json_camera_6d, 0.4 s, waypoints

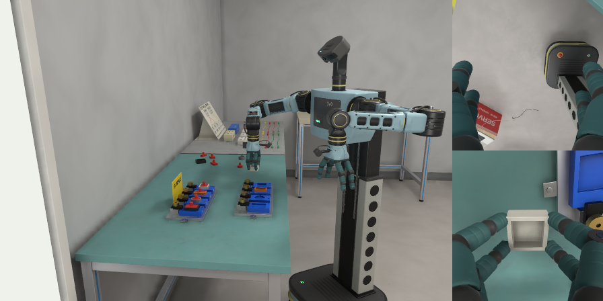R 139 78 1778, 3 97 26, -27 26 -93, 38, tips 18 -27 130, 19 27 131, -19 27 131, -19 -27 131. L 383 106 1235, 3 97 25, -37 -22 90, 112, tips 19 66 131, 19 -66 131, -19 -66 131, -19 66 131. Base. Camera 621, -3 -97 -25
{"right": {"position": [0.139, 0.078, 1.778], "rotation": [0.961, 0.043, -0.273, -0.275, 0.256, -0.927], "gripper": 0.038, "thumb": [0.018, -0.027, 0.130], "index": [0.019, 0.027, 0.131], "middle": [-0.019, 0.027, 0.131], "ring": [-0.019, -0.027, 0.131]}, "left": {"position": [0.383, 0.106, 1.235], "rotation": [-0.928, 0.119, -0.353, -0.371, -0.221, 0.902], "gripper": 0.112, "thumb": [0.019, 0.066, 0.131], "index": [0.019, -0.066, 0.131], "middle": [-0.019, -0.066, 0.131], "ring": [-0.019, 0.066, 0.131]}, "base": [0.000, 0.000, 0.000]}

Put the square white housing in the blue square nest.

{"right": {"position": [0.169, 0.122, 1.684], "rotation": [0.987, 0.014, -0.158, -0.157, 0.251, -0.955], "gripper": 0.023, "thumb": [0.018, -0.010, 0.125], "index": [0.019, -0.001, 0.120], "middle": [-0.019, -0.002, 0.120], "ring": [-0.019, 0.001, 0.120]}, "left": {"position": [0.384, 0.107, 1.234], "rotation": [-0.928, 0.119, -0.353, -0.371, -0.223, 0.901], "gripper": 0.112, "thumb": [0.019, 0.066, 0.131], "index": [0.019, -0.066, 0.131], "middle": [-0.019, -0.066, 0.131], "ring": [-0.019, 0.066, 0.131]}, "base": [0.000, 0.000, 0.000]}
